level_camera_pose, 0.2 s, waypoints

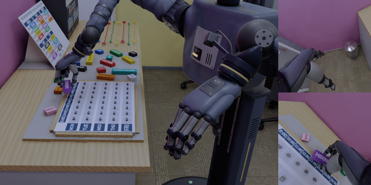R -276 559 1131, 0 100 0, -97 0 -23, 14, tips 15 27 124, 15 68 125, 6 44 65, -9 40 58, -21 40 53. L 122 361 505, 0 100 0, 88 0 48, 96, tips 15 12 123, 21 -106 124, 4 -106 125, -13 -107 122, -28 -104 102. Base. Camera 638, 1 46 89, 100 -3 0
R431640533500600500403500477014t500500500i500500500m500500500r500500500l500500500 L530590376500600500588500548096t500500500i500500500m500500500r500500500l500500500 B500500500

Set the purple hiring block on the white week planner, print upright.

R441640538500600500401500486000t501513497i502487497m500500498r499501499l500500499
